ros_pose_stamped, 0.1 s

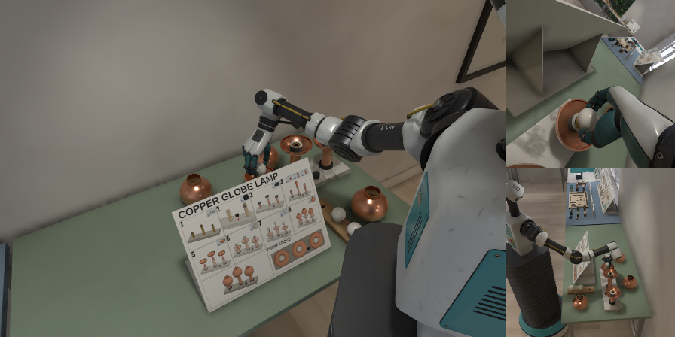R 472 -465 149, 1 0 -100, 36 93 1, 42, tips 15 18 124, 24 75 125, 6 75 125, -9 40 66, -21 39 60. Base. Camera 159 333 857, 30 -71 -64, -93 -35 -5
pose: {position: {x: 0.4721, y: -0.4650, z: 0.1491}, orientation: {x: 0.183, y: 0.983, z: 0.002, w: 0.004}}
gripper: {position: 0.0417}
thumb: {thumb_x: 0.0150, thumb_y: 0.0183, thumb_z: 0.1244}
index: {index_x: 0.0236, index_y: 0.0747, index_z: 0.1251}
middle: {middle_x: 0.0058, middle_y: 0.0752, middle_z: 0.1249}
ring: {ring_x: -0.0095, ring_y: 0.0399, ring_z: 0.0662}
little: {little_x: -0.0214, little_y: 0.0393, little_z: 0.0597}
base: {forward: 0.0000, left: 0.0000, turn_left: 0.000}

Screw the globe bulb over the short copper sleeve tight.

pose: {position: {x: 0.4717, y: -0.4644, z: 0.1496}, orientation: {x: 0.155, y: 0.988, z: 0.001, w: -0.002}}
gripper: {position: 0.0354}
thumb: {thumb_x: 0.0149, thumb_y: 0.0197, thumb_z: 0.1244}
index: {index_x: 0.0236, index_y: 0.0707, index_z: 0.1251}
middle: {middle_x: 0.0058, middle_y: 0.0711, middle_z: 0.1249}
ring: {ring_x: -0.0095, ring_y: 0.0399, ring_z: 0.0655}
little: {little_x: -0.0212, little_y: 0.0393, little_z: 0.0597}
base: {forward: 0.0000, left: 0.0001, turn_left: 0.000}
